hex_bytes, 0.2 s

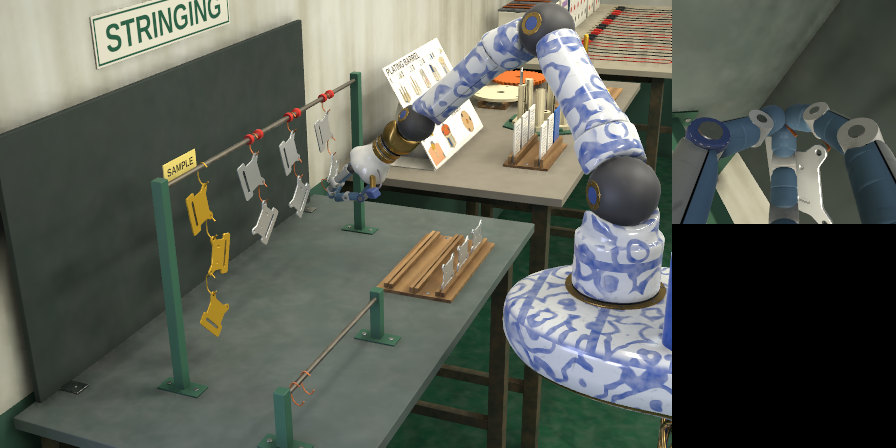R -23 698 1870, -65 69 33, -66 -72 21, 0, tips 0 -8 147, 8 5 147, -6 4 147. Base. Camera 855, -1 38 92, 100 4 0

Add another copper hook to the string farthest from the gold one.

7FA7FB802800800800FFF800800800800800800800800800800800800
